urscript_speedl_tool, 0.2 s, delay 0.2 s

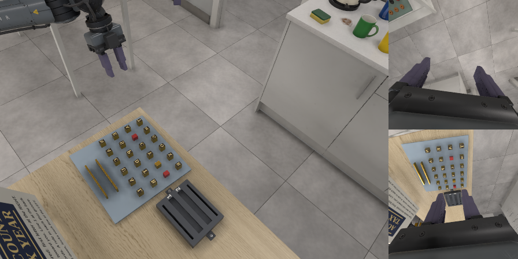R -190 595 650, 22 94 -24, 71 1 70, 36. L -34 598 1102, 0 100 0, -23 0 97, 94. Base. Camera 932, 6 80 59, 100 -7 0

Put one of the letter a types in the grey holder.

speedl(in_tool([0.000, 0.000, 0.000, 0.00, 0.00, 0.00]), a=5) # right
rq_move(156) # right
speedl(in_tool([0.000, 0.000, 0.000, 0.00, 0.00, 0.00]), a=5) # left
rq_move(0) # left
set_base([0.000, 0.000, 0.00])
